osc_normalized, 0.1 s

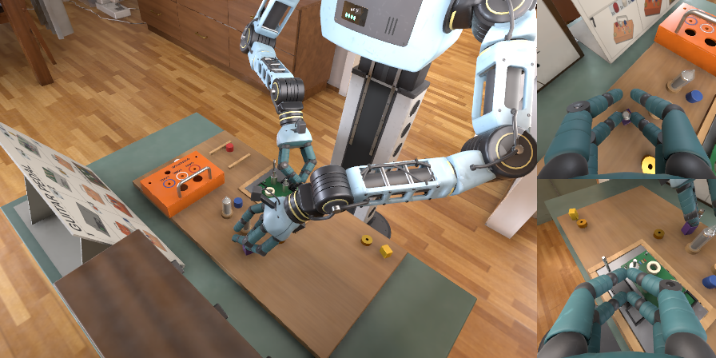R 361 33 69, 43 61 -67, 82 -57 0, 0, tips 19 -6 130, 19 7 130, -19 7 130, -19 -6 130. L 580 66 73, 43 -53 -73, -78 -63 0, 9, tips 19 12 131, 19 -13 131, -19 -13 131, -19 12 131. Base. Camera 875 367 665, -54 -46 -71, -68 73 5

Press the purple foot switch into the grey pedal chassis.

[0.003, -0.003, 0.044, 0.000, 0.000, 0.000, 1.00, 0.000, 0.000, 0.000, 0.000, 0.000, 0.000, 0.000, 0.000, 0.000, 0.000, 0.000, 0.000, 0.000, 0.000, 0.039, 0.000, 0.000, 0.000, 0.85, 0.000, 0.000, 0.000, 0.000, 0.000, 0.000, 0.000, 0.000, 0.000, 0.000, 0.000, 0.000, 0.000, 0.000, 0.000]
